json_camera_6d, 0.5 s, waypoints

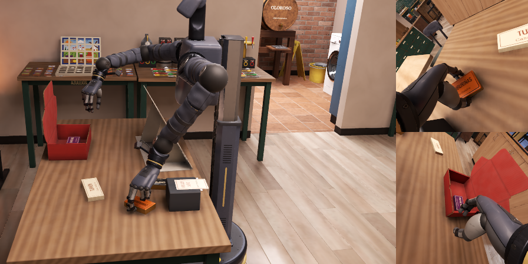R -504 -116 2092, -5 94 35, -39 30 -87, 41, tips 15 19 124, 24 74 125, 6 75 125, -10 40 66, -21 39 60. L -206 250 1520, -5 94 35, 56 -26 79, 60, tips 16 -15 124, 23 -95 127, 6 -84 125, -9 -41 58, -21 -41 52. Base. Camera 790, 5 -94 -35
{"right": {"position": [-0.504, -0.116, 2.092], "rotation": [0.918, 0.176, -0.356, -0.394, 0.301, -0.868], "gripper": 0.041, "thumb": [0.015, 0.019, 0.124], "index": [0.024, 0.074, 0.125], "middle": [0.006, 0.075, 0.125], "ring": [-0.010, 0.040, 0.066], "little": [-0.021, 0.039, 0.060]}, "left": {"position": [-0.206, 0.250, 1.520], "rotation": [-0.826, -0.236, 0.512, 0.561, -0.259, 0.786], "gripper": 0.060, "thumb": [0.016, -0.015, 0.124], "index": [0.023, -0.095, 0.127], "middle": [0.006, -0.084, 0.125], "ring": [-0.009, -0.041, 0.058], "little": [-0.021, -0.041, 0.052]}, "base": [0.000, 0.000, 0.000]}

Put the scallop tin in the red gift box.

{"right": {"position": [-0.505, -0.116, 2.092], "rotation": [0.918, 0.174, -0.356, -0.393, 0.301, -0.869], "gripper": 0.041, "thumb": [0.015, 0.019, 0.124], "index": [0.024, 0.075, 0.125], "middle": [0.006, 0.075, 0.125], "ring": [-0.010, 0.040, 0.066], "little": [-0.021, 0.039, 0.060]}, "left": {"position": [-0.205, 0.249, 1.520], "rotation": [-0.826, -0.236, 0.512, 0.562, -0.258, 0.786], "gripper": 0.079, "thumb": [0.016, -0.001, 0.124], "index": [0.023, -0.102, 0.126], "middle": [0.006, -0.094, 0.126], "ring": [-0.009, -0.040, 0.061], "little": [-0.022, -0.040, 0.054]}, "base": [0.000, 0.000, 0.000]}
